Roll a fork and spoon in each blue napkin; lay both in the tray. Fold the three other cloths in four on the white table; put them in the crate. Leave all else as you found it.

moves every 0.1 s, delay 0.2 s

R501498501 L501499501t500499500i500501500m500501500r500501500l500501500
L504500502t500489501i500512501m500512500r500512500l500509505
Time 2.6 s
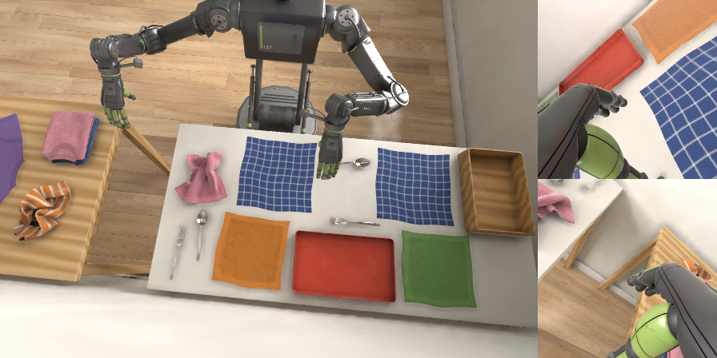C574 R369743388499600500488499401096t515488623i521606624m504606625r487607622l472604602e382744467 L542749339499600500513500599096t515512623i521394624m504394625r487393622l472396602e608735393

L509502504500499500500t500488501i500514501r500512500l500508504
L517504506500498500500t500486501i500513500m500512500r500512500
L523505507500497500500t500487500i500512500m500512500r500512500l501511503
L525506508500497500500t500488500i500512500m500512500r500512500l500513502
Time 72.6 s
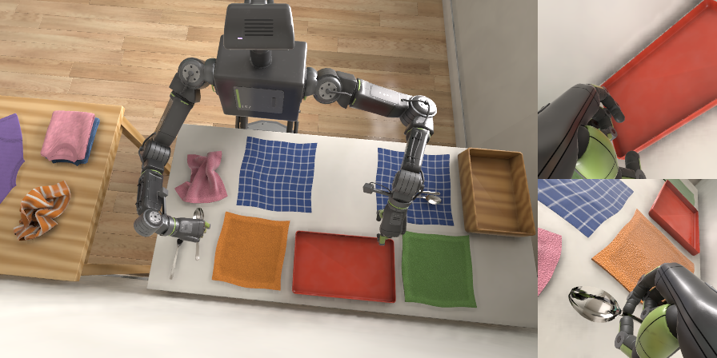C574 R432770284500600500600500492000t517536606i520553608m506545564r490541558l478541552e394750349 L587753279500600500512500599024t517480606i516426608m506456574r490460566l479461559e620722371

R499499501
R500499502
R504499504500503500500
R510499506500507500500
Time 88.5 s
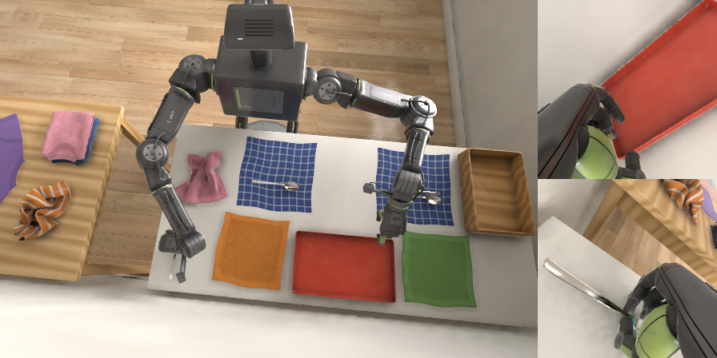C574 R410778267500600500401500516000t518536606i519553607m507544565r490541558l479541552e407711331 L587753279500600500512500599024t517480606i516426608m506456574r490460566l479461559e620722371

R500489501
R500488501
R499488501
R499488501
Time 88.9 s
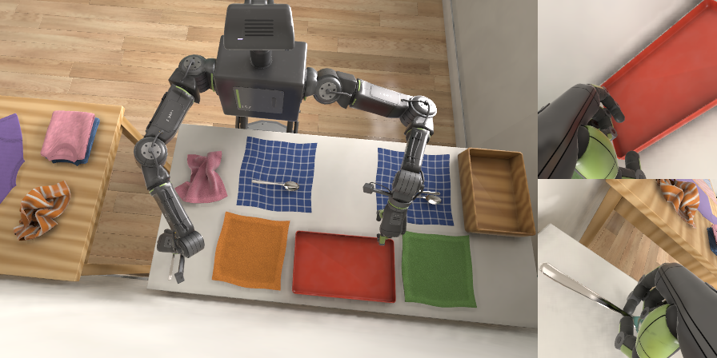C574 R410775267500600500401500516000t517536606i519553607m507545564r490542557l478541552e407710332 L587753279500600500512500599024t517480606i516426608m506456574r490460566l479461559e620722371

R499490501
R499494501
R499497501
hold
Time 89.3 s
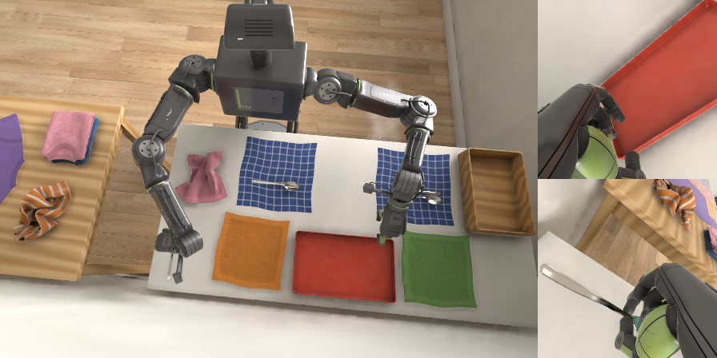C574 R410771267500600500401500516000t517536606i519553607m507545564r490542557l478541552e406707332 L587753279500600500512500599024t517480606i516426608m506456574r490460566l479461559e620722371

hold
R506498505500496500500
R513498508500493500500
R520497512500489500500e495491503
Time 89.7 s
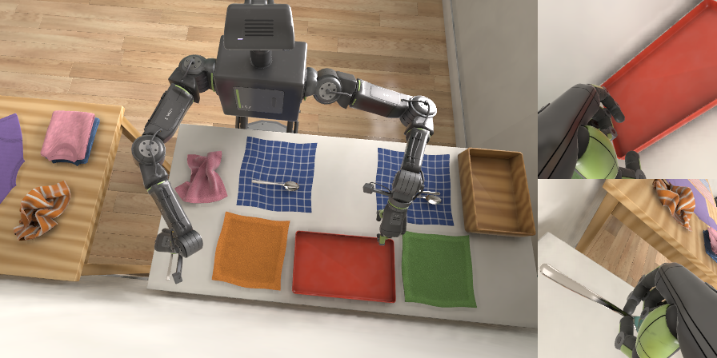C574 R410770267500600500401500516000t517536606i519553607m507545564r490542557l478541552e406707332 L587753279500600500512500599024t517480606i516426608m506456574r490460566l479461559e620722371

R526497515500485500500e495487504
R529496516500484499500e496489503
R529496517500484499500
R528496516500484500500
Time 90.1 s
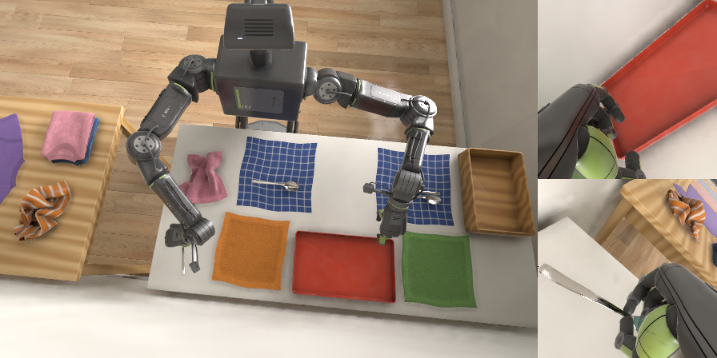C574 R420770272500600499400500497000t517536606i519553607m507545564r490542557l478541552e404703333 L587753279500600500512500599024t517480606i516426608m506456574r490460566l479461559e620722371

R528496516500484500500
R529496516501484499500
R529496516500484499500
R529496516500484500500
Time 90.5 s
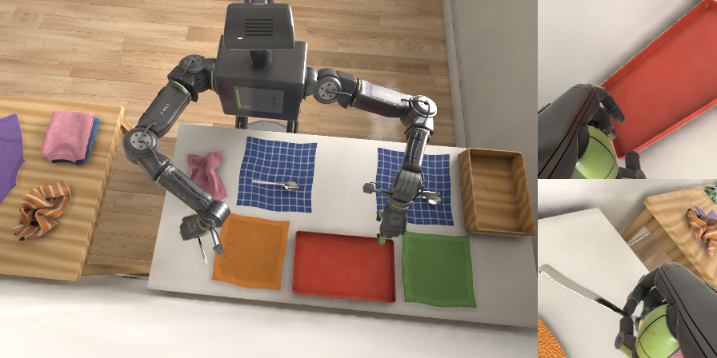C574 R433768278500600500404500474000t517536606i519553607m507545564r490542557l478541552e403700334 L587753279500600500512500599024t517480606i516426608m506456574r490460566l479461559e620722371

R528496517500484500500e506493499
R528497517500484499500e507492499
R527498519501483499500
R527498521501484500500
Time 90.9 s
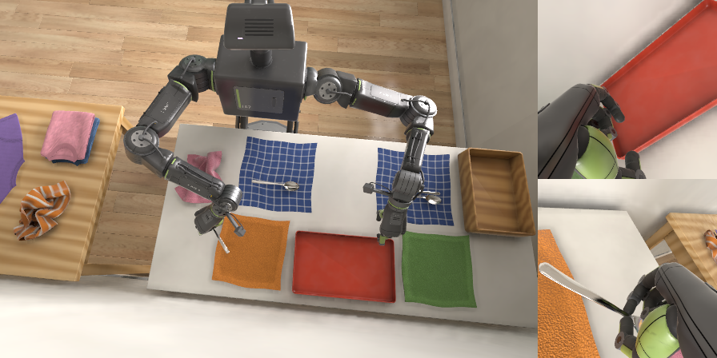C574 R446767284500600499413500451000t517536606i519553607m507545564r490542557l478541552e404698334 L587753279500600500512500599024t517480606i516426608m506456574r490460566l479461559e620722371

R529498524500485500500
R529499526500485499500
R528499528500485499500
R527500529500485500500
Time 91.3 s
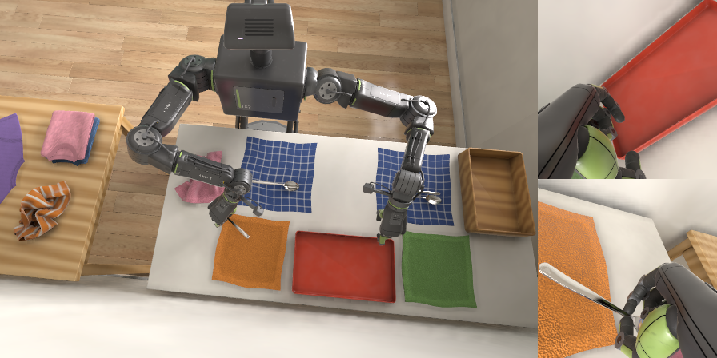C574 R459767293500600500427500432000t517536606i519553607m507545564r490542557l478541552e407696333 L587753279500600500512500599024t517480606i516426608m506456574r490460566l479461559e620722371

R528500530500485500500e516496496
R527501530500486500500e517496496
R527500530500486499500e517498496
R527500530500485499500e519499496
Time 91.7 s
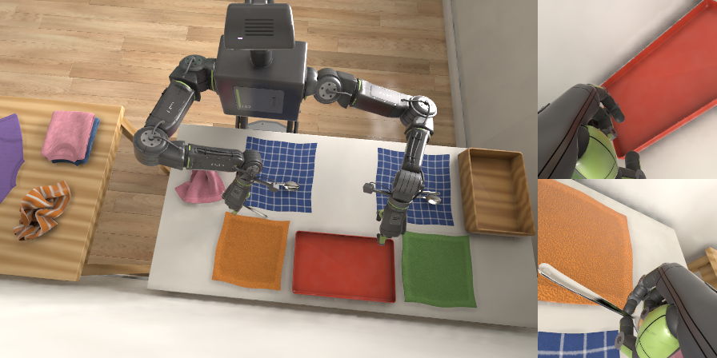C574 R471767305500600500444500417000t517536606i519553607m507545564r490542557l478541552e412695332 L587753279500600500512500599024t517480606i516426608m506456574r490460566l479461559e620722371

R526500530501485500500e521499496
R527501530500485500500e523499496
R527501530500485500500t501504498i500497499
R525502528500485500500
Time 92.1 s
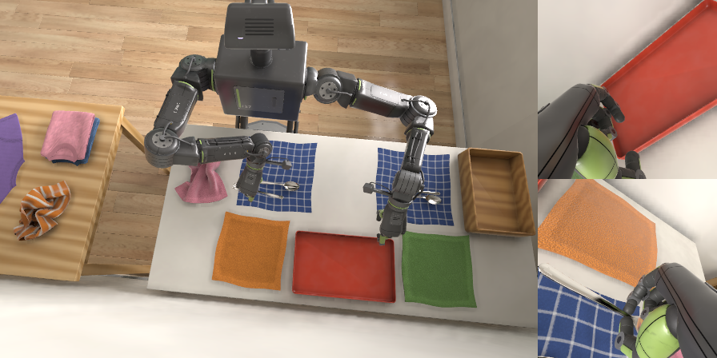C574 R483768317500600500463500407000t517536606i519553607m507545564r490542557l478541552e421694330 L587753279500600500512500599024t517480606i516426608m506456574r490460566l479461559e620722371

R522504526500485499500
R520510523500489499500
R517517520501493500500e521526495
R510519513e514537495
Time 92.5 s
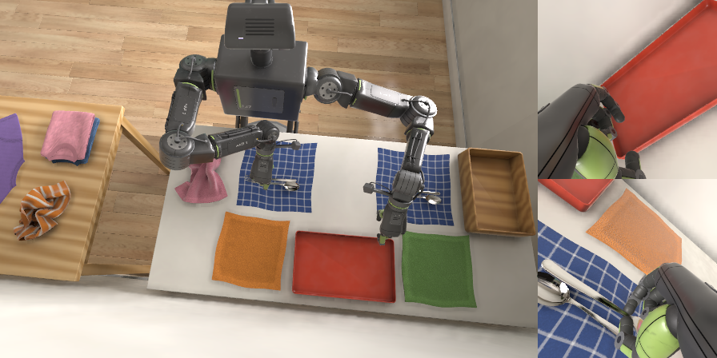C574 R494770328500600500484500401000t517536606i519553608m507545564r490542557l478541552e430695329 L587753279500600500512500599024t517480606i516426608m506456574r490460566l479461559e620722371

R504519507e503536495
R500514502e501525498
R499510501e500518499
R499506501499500499500e500515500
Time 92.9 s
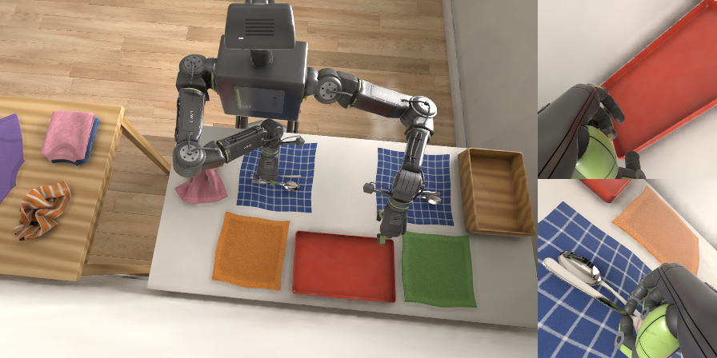C574 R499779333500600501488501401000t517536606i519553608m507545564r490542557l478541552e436710326 L587753279500600500512500599024t517480606i516426608m506456574r490460566l479461559e620722371

R499505501e498514500
Re499508500
hold
hold
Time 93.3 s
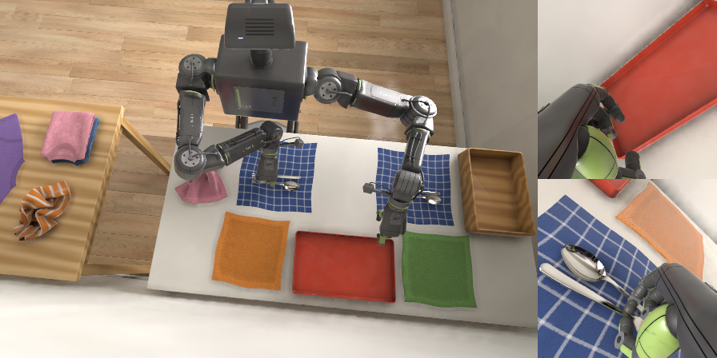C574 R499781333501600500488500401000t517536606i519553608m507545564r490542557l478541552e435715326 L587753279500600500512500599024t517480606i516426608m506456574r490460566l479461559e620722371

hold
Rt501503499i501498499
Rt500501500i500499500
Rt500499500i500501500
Rt500497500i499504500
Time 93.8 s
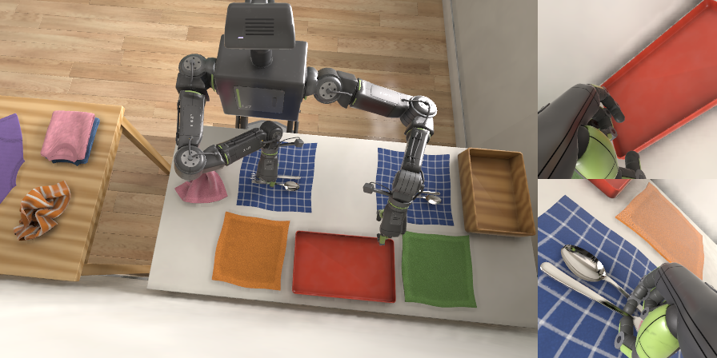C574 R499781333501600500488500401000t518536606i519553608m507545564r490542557l478541552e435715326 L587753279500600500512500599024t517480606i516426608m506456574r490460566l479461559e620722371

Rt500495500i499507500
Rt500495500i499509499m500499505r500500502l501498503
Rt500499500i499508499m500500506r501497504
Rt500502500i500503500m500500506r500498506l500498505
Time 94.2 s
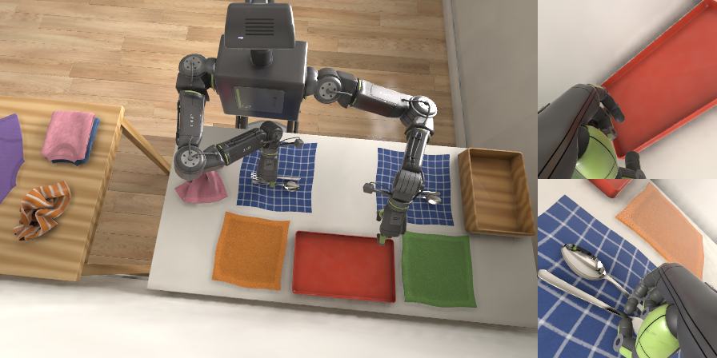C574 R499781333500600500488500401003t517533606i518557608m507545564r490542557l478541552e435715326 L587753279500600500512500599024t517480606i516426608m506456574r490460566l479461559e620722371

Rt500502500i500499501m500500505r500500504l500499504
Rr500500504l500500503
Rm499499503r500500502
R500497501i500499500r500500502l501500502e500505500
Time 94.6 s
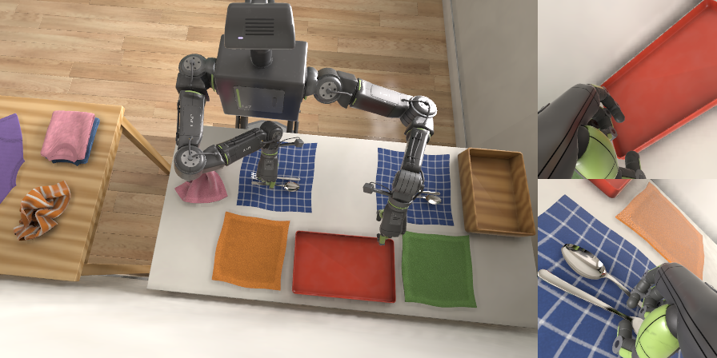C574 R499781333500600500488500401007t517532606i518563608m507544571r490540563l478539557e435715326 L587753279500600500512500599024t517480606i516426608m506456574r490460566l479461559e620722371

R500495501m500500501e499506500
R499491501r500500501e497506500
R499487500e497504500
R499484501
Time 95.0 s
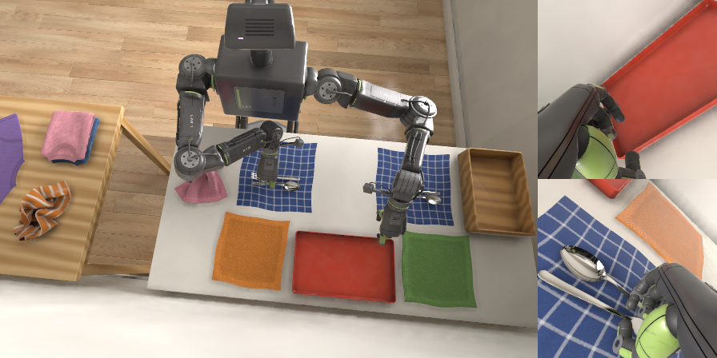C574 R499780333500600500488500401005t517532606i518561608m506543574r490541565l479539559e434716326 L587753279500600500512500599024t517480606i516426608m506456574r490460566l479461559e620722371

R498481500
R491477495e492473501
R483476490e481466502
R475481485
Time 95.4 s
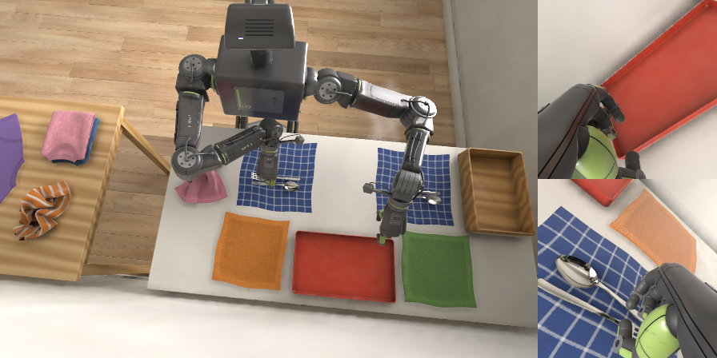C574 R499774333501600500488500401005t517532606i518561608m507543574r490540566l479539560e433716326 L587753279500600500512500599024t517480606i516426608m506456574r490460566l479461559e620722371

R470487482
R469490481
R469490481
R469491481
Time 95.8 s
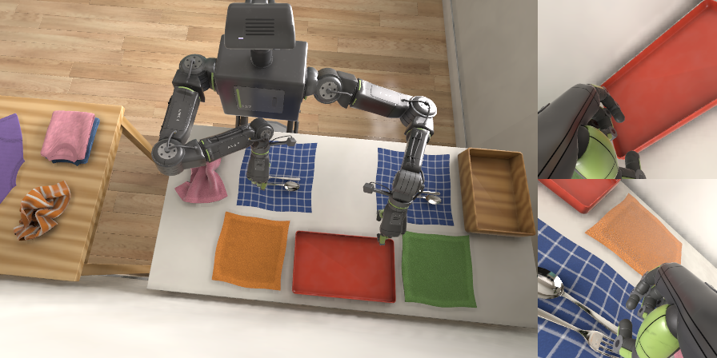C574 R489766327501600500488500401005t517532606i518561608m507543574r490540566l479539560e420706328 L587753279500600500512500599024t517480606i516426608m506456574r490460566l479461559e620722371

R471491482
R476493486
R483495490e483494509
R491497495
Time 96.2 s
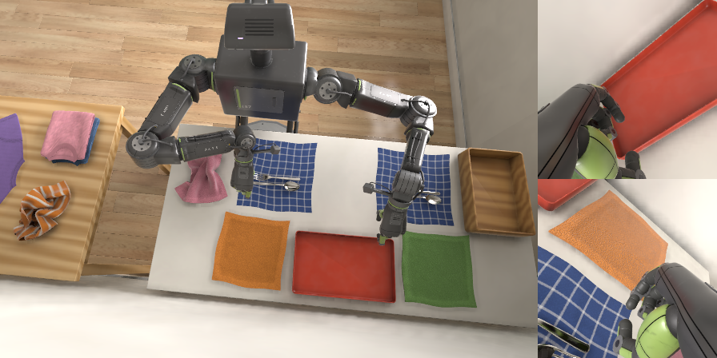C574 R476762319501600500488500401005t517532606i518561608m507543574r490540566l479539560e403704334 L587753279500600500512500599024t517480606i516426608m506456574r490460566l479461559e620722371

R497498499
hold
hold
B499501500
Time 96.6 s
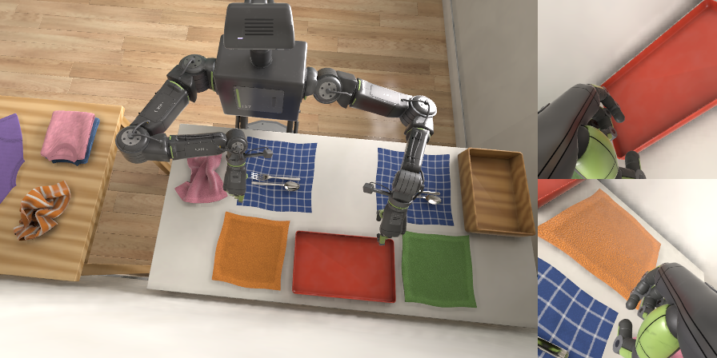C574 R471761316500600500488500401005t517532606i518561608m507543574r490540566l479539560e398702337 L587753279500600500512500599024t517480606i516426608m506456574r490460566l479461559e620722371

B492505500
B480512500
B467519500
B458525500
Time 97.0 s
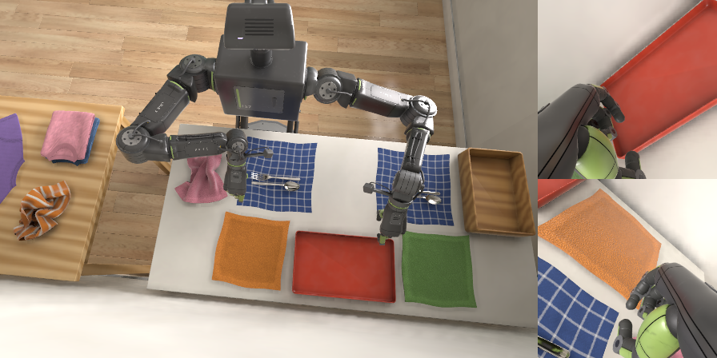C574 R472762316501600500488500401005t517532606i518561608m507543574r490540566l479539560e399702338 L587753279500600500512500599024t517480606i516426608m506456574r490460566l479461559e621722372

B451529500
B451530500
B454528501
B461524501
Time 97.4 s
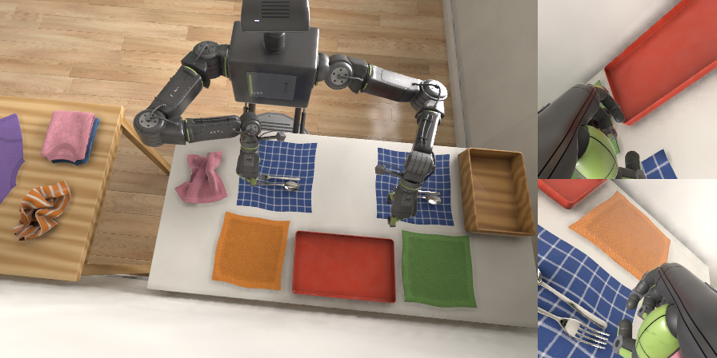C574 R484761333500600500488500401005t517532606i518561608m507543574r490540566l479539560e411702353 L599752296500600500512500599024t517480606i516426608m506456574r490460566l479461559e634721388

B472517500
B485509499
hold
hold
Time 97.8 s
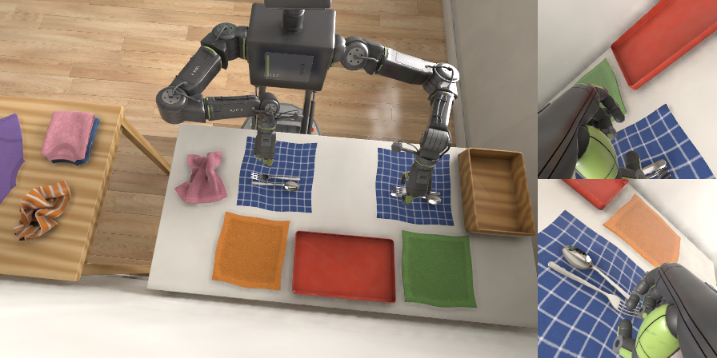C574 R498761350500600499488499401005t517532606i518561608m507543574r490540566l479539560e424702370 L613752313499600500512501599024t517480606i516426608m506456574r490460566l479461559e646722404

hold
hold
hold
hold
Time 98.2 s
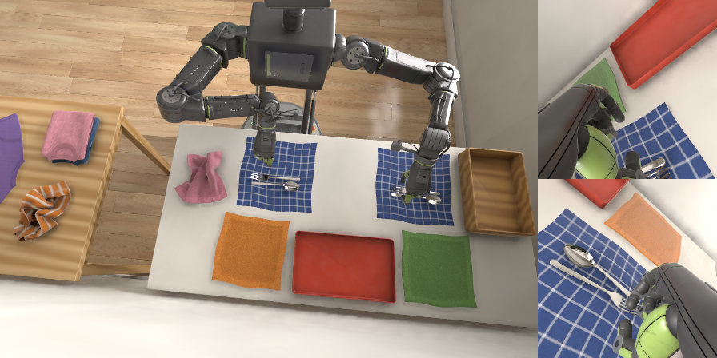C574 R497762349501600500488500401005t517532606i518561608m507543574r490540566l479539560e424702370 L612753312500600500512500599024t517480606i516426608m506456574r490460566l479461559e646722404

hold
hold
hold
hold
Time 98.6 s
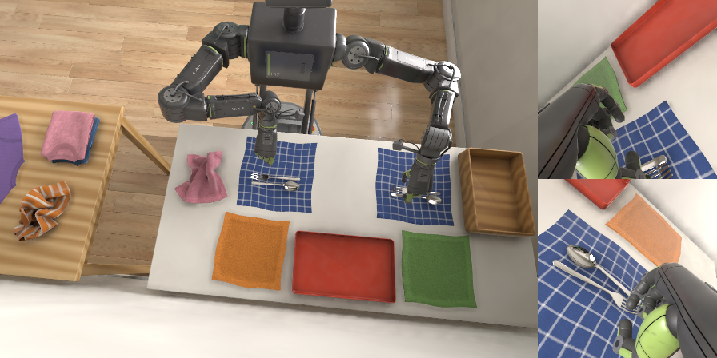C574 R498761349500600500488500401005t517532606i518561608m507543574r490540566l479539560e424702370 L613753312500600500512500599024t517480606i516426608m506456574r490460566l479461559e646722404

R500497501 L500496501
R500490501e501491499 L500490501e500491500
R499481501e501482500 L499481501e500481501
R499476501e500477500 L498475501e500477500
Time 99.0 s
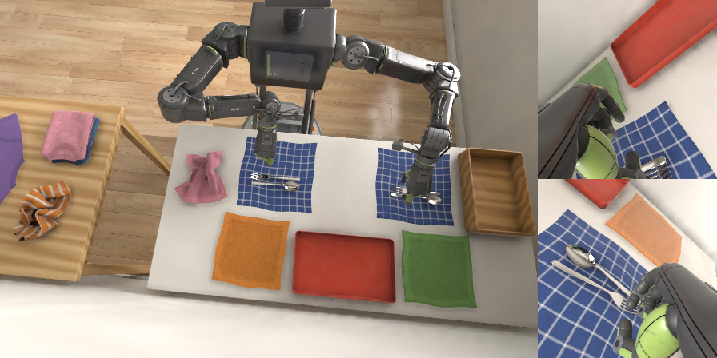C574 R498761349500600500488500401005t517532606i518561608m507543574r490540566l479539560e424701370 L613752312500600500512500599024t517480606i516426608m506456574r490460566l479461559e646721404

R499477501e500478500 L498475501e500480499
R499479501e501480500 L499478501e500481500
R499485501e501485499 L500486501e500482501
hold
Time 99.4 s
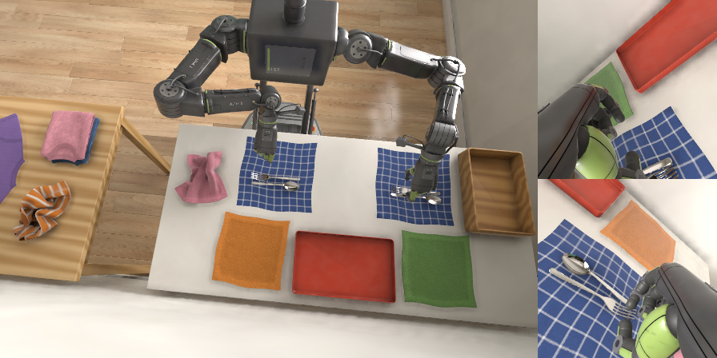C574 R497751349500600500488500401005t517532606i518561608m507543574r490540566l479539560e424691370 L612742312500600500512500599024t517480606i516426608m506456574r490460566l479461559e646712404

L499498501
hold
hold
hold
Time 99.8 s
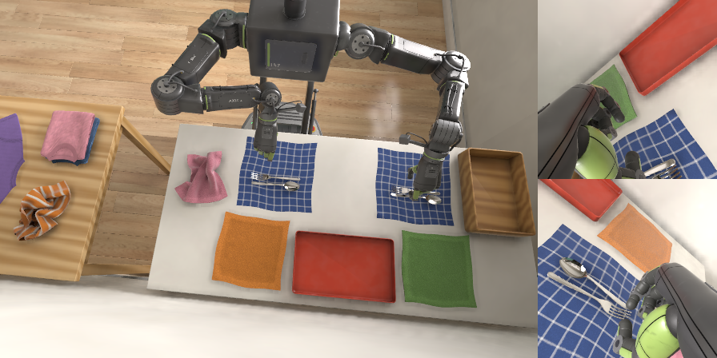C574 R497749349500600500488500401005t517532606i518561608m507543574r490540566l479539560e424690370 L613741312500600500512500599024t517480606i516426608m506456574r490460566l479461559e646709404

Ri500501501
R499499501t501495506i499508509m499501505r500499502
Rt500483516i498522517m498506527r500497518l501497509
Rt500468517i501535514m497531546r497518546l499505533
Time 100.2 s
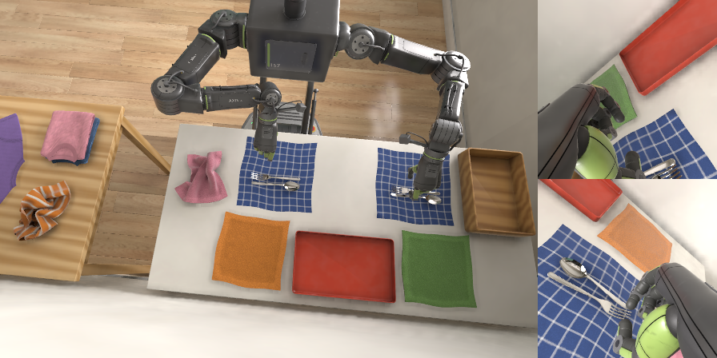C574 R497749349500600500488500401006t517532607i518562609m506543574r490540566l479539560e424690370 L613740312500600500512500599024t517480606i516426608m506456574r490460566l479461559e646709404

Rt499466510i503533505m497553541r496556552l495535547
Rt499474502i505518500m498553522r497562535l491564532
Rt498486499m502533505r500546509l493554510
Ri502503500m501515500r501519498l497532493
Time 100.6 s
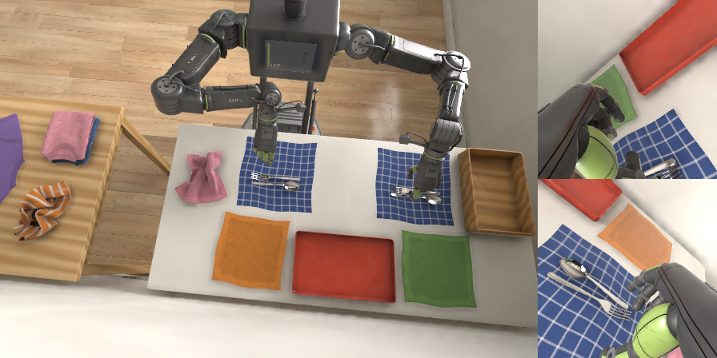C574 R497749349500600500488500401088t517494625i519603625m503592625r486586624l473571610e424690370 L613740312500600500512500599024t517480606i516426608m506456574r490460566l479461559e646709404

Rt499498499r501509498l500512495
hold
Lt500501501i500499502m500500501
Ri500502499 Lt501505508i500492510m499499511r500501505l501501501
